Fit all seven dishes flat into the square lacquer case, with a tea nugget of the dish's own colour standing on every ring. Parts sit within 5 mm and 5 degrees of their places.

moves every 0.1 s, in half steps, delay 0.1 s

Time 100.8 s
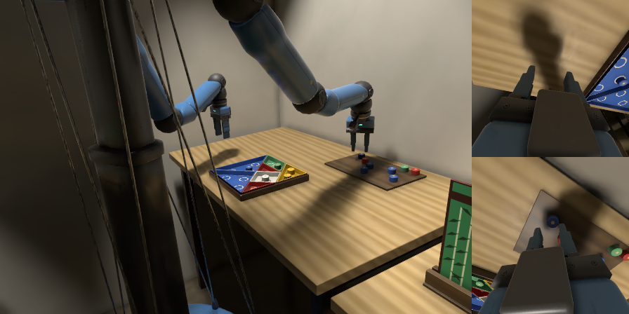C519 R609611556506599516592501461035e548543492 L476598605500600500552500415060e433560540

R503498501502498499500
hold
hold
R498514501
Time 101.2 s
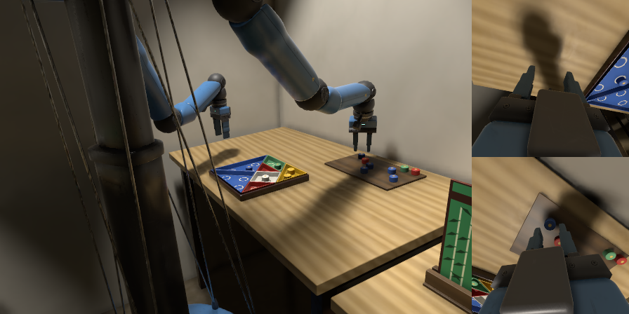C519 R611611557506598517593500464035e549542493 L476598605500600500552500415060e433560540

R498526501
R498528501
R500524500
R500518500
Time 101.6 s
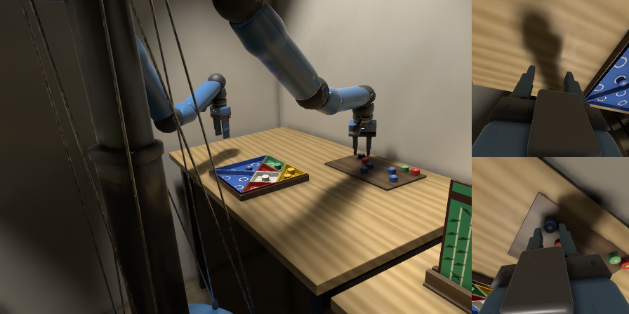C519 R610615557506598516593500463035e550541493 L476598605500600500552500415060e433560540

R500510500500500500488
hold
hold
hold
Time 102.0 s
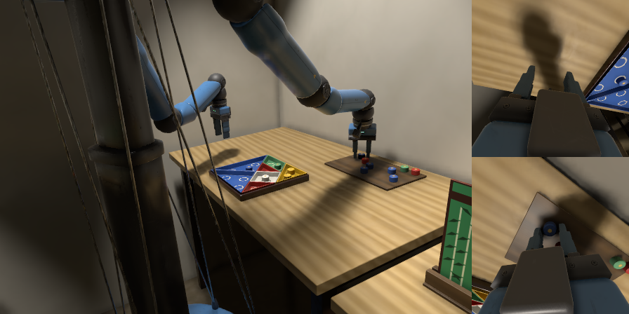C519 R611618557506598516593500463035e551539494 L476598605500600500552500415060e433560540

hold
hold
R500496500
R500480500
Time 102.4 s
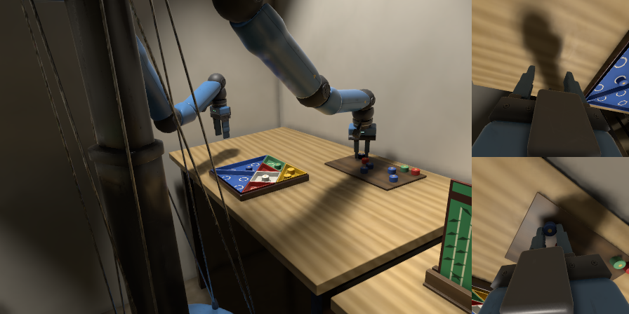C519 R610618557506598516593500463025e551539494 L476598605500600500552500415060e433560540

R497464499
R488460499
R473466501
R443478503
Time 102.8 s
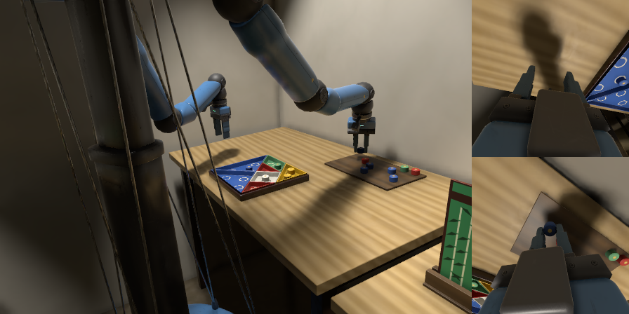C519 R609611557506598516593500463025e549542493 L476598605500600500552500415060e433560540

R414488505
R395492506500498500500
R384492507
R378494506500498500500
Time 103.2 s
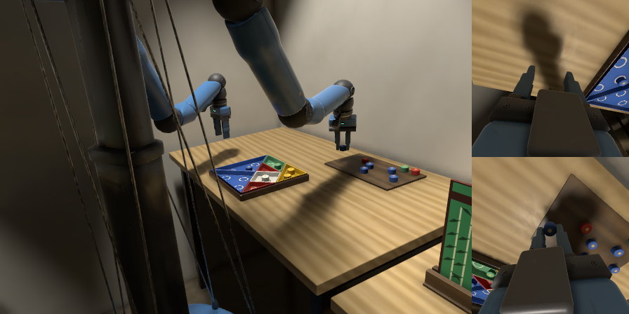C519 R589608558506598517593500464025e537552488 L476598605500600500552500415060e433560540

R378496506
R379498507498498501500
R379500507
R379502507501498502500
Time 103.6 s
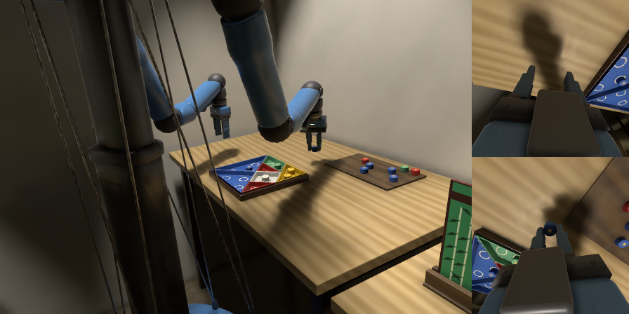C519 R563607560507598516594499465025e522560482 L476598604500600500552500415060e433560540

R381502507501498502500
R381504507
R378504506499496503500
R379506507
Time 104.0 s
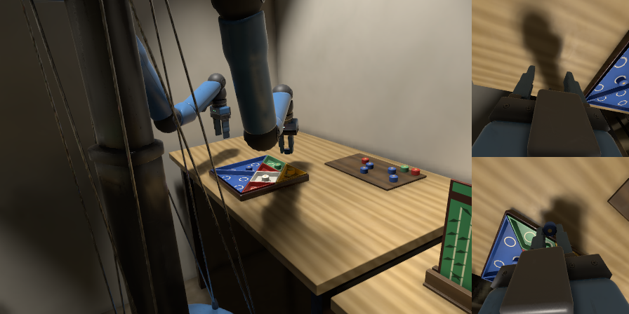C519 R536608561506598516594500466025e511564476 L476598604500600500552500415060e433560540

R384508507500498500500
R399508506
R420506504
R449504502
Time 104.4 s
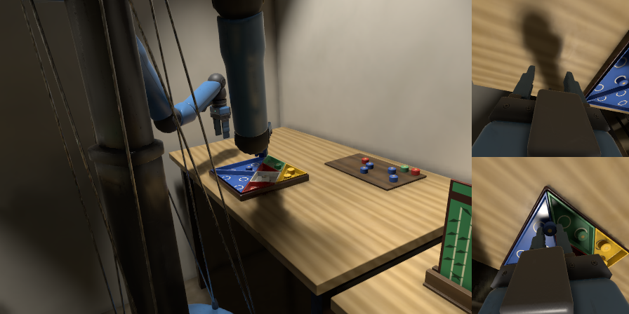C519 R512609562506598516595499468025e505565474 L476598605500600500552500415060e433560540

R473502501
R489500501501498502500
hold
hold
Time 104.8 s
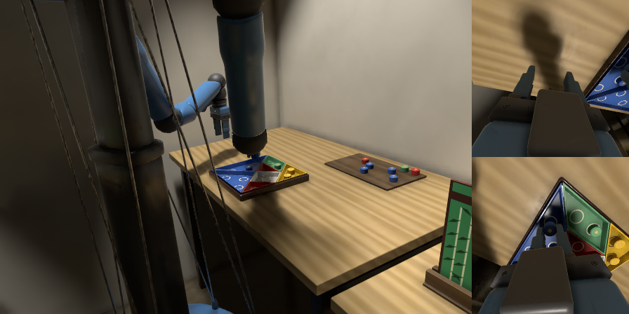C519 R507610563505598517595500468025e503565474 L476598605500600500552500415060e433560540

hold
hold
R500512500
R501526502
R500530500
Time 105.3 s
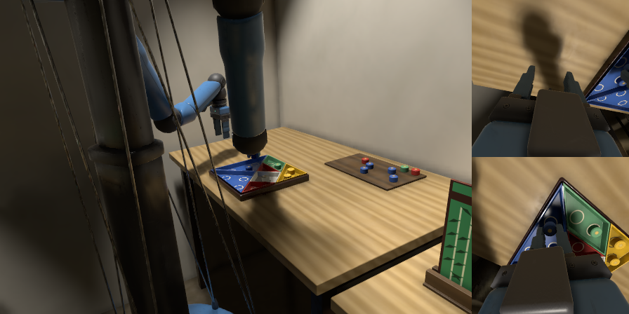C519 R507611563505598517595500468025e503565474 L476598604500600500552500415060e433560540

R500526500
R500518500
R500510500500500500504
hold
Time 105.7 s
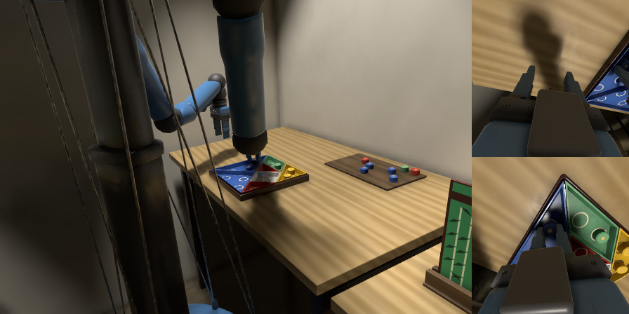C519 R507617563505598517595500468025e503565474 L476598605500600500552500415060e433560540

R500498500
R500480500
R502464499
R511466499500498500500
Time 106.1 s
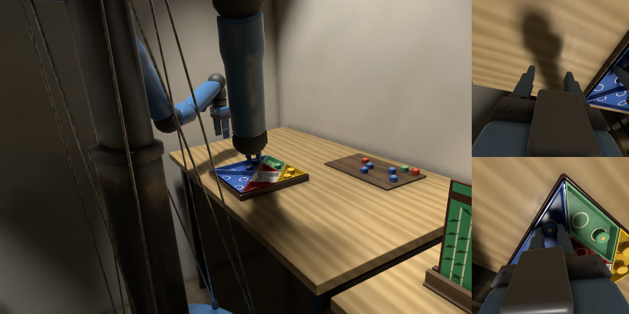C519 R507615563505598517595500468029e503565474 L476598605500600500552500415060e433560540

R527478495498494501506
R555486489496488502500
R585492484496482500500
R605494480496478500500
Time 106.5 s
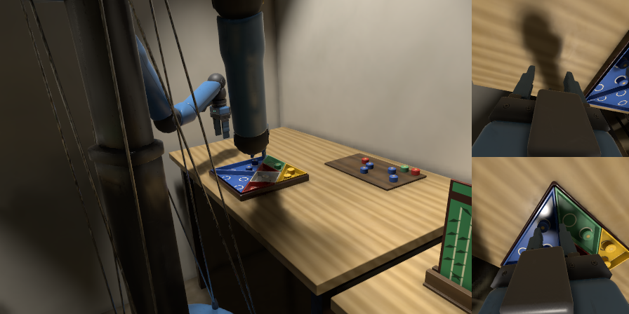C519 R514610562504599516596501473035e505565474 L475598605500600500552500415060e433560540

R616494479494476501500
R619494477494476501500
R621496476495476498500
R619498477495476498500
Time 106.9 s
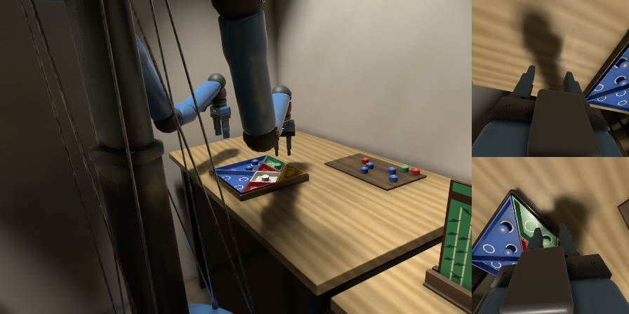C519 R538609557500599512600501490035e512564476 L476598604500600500552500415060e433560540

R620500479493476499500
R622502478493476499500
R622502478495476498500
R621502476494476497500
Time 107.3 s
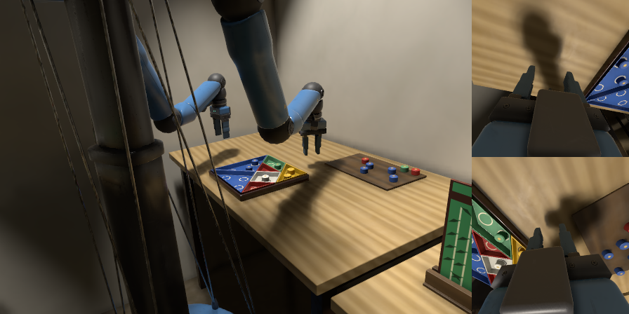C519 R565609552498600508600501509035e523560481 L476598605500600500552500415060e433560540

R619504477494476497500
R620506479494476497500
R618508478495476496500
R602506482496480497500
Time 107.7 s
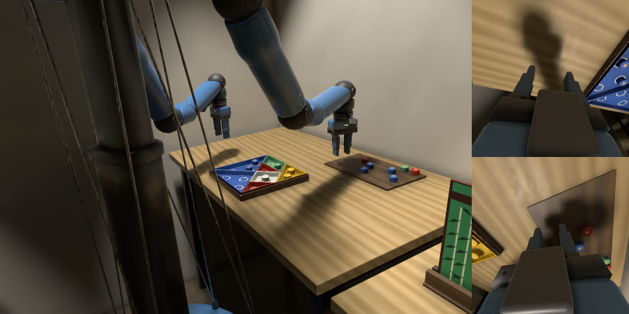C519 R592610547498600503596501527035e538552487 L476598604500600500552500415060e433560540

R580506485496484497500
R552502491498488496500
R527500495499494498500
R509498500
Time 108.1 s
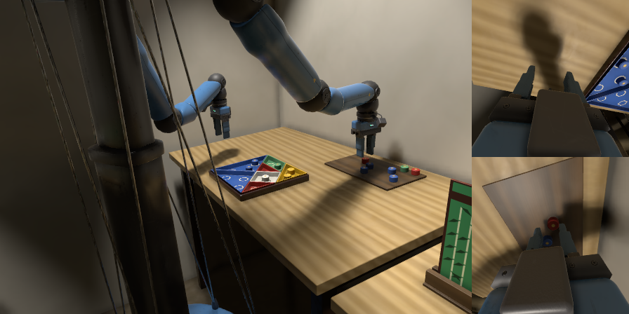C519 R610612544499600500592501539035e551542491 L476598605500600500552500415060e433560540

hold
hold
R500500500
R500502500
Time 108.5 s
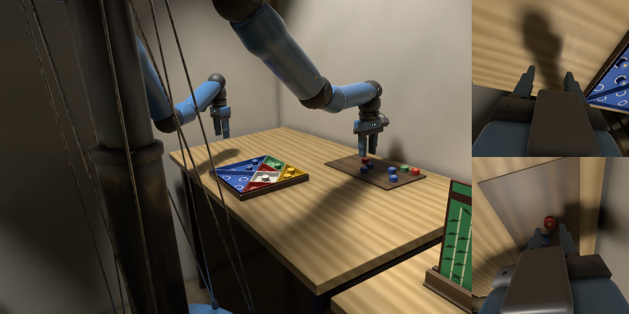C519 R611611544500600500592500540035e552540492 L476598605500600500552500415060e433560540

R500512500
R498520501
R498522501
R500520500501500497500
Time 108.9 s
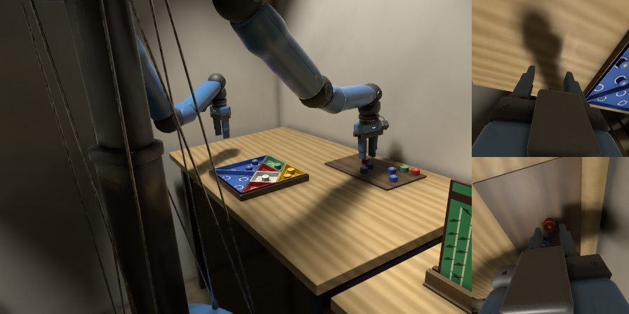C519 R611615544500600500592500540035e552540492 L476598604500600500552500415060e433560540

R500516500
R500510500500500500488
hold
R500500500
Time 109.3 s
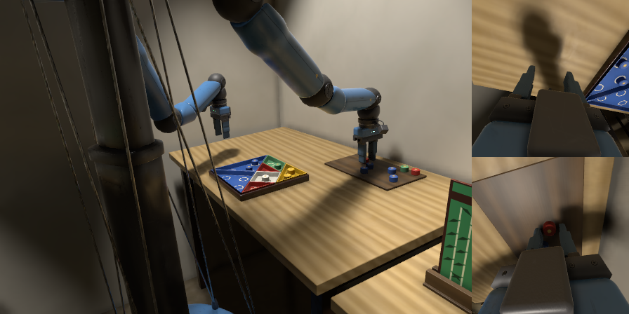C519 R611618544500600500592500540035e553539493 L476598605500600500552500415060e433560540

hold
R499496498
R499480498
R497464499
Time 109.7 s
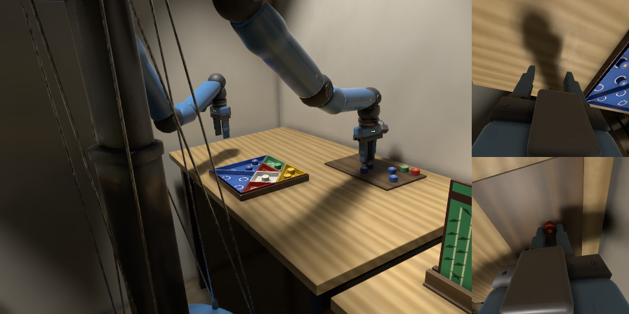C519 R611617544500600500592500540025e553539493 L476598605500600500552500415060e433560540

R488460495
R472466490
R441478479500498500500
R412488467
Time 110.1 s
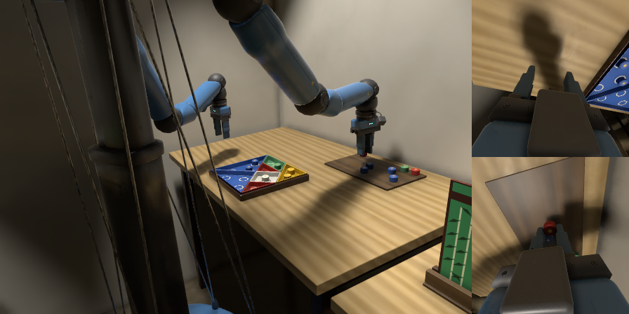C519 R607609543501600500592499540025e548544490 L476598605500600500552500415060e433560540

R392492458
R380492453498498501500
R375494453
R375496453
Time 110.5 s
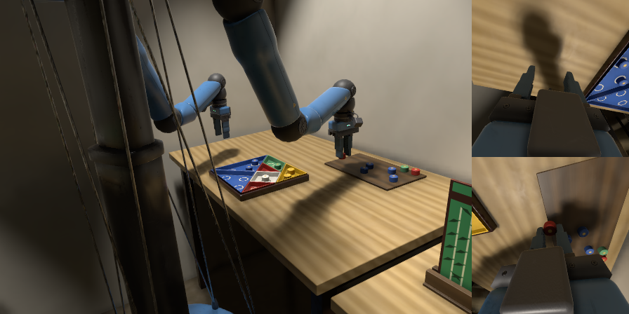C519 R583607533501600500591499541025e531559478 L476598604500600500552500415060e433560540

R375498453499498503500
R375500453
R375502453
R374504451501498502500
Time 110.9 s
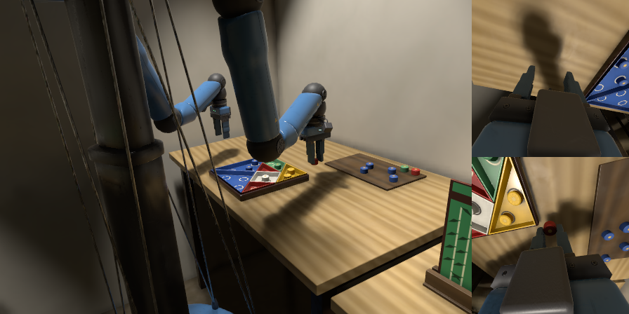C519 R556606523501600500591499542025e513567462 L476598605500600500552500415060e433560540

R374506451
R375506453498498501500
R375508453
R379510456499498503500
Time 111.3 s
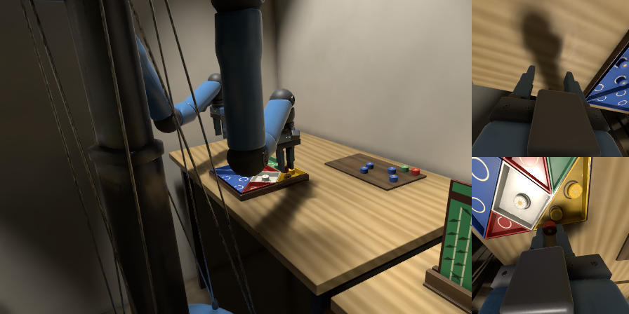C519 R528607513501600500590499544025e500568443 L475598604500600500552500415060e433560540

R395508461
R418506469
R446506479
R469504489
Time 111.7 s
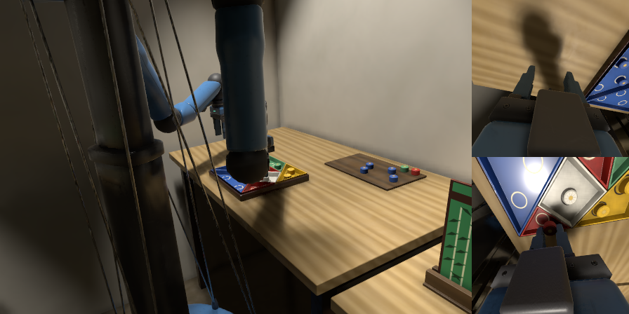C519 R508609505501600500590500544025e500566428 L476598604500600500552500415060e433560540

hold
R496500500
hold
hold
R500510500
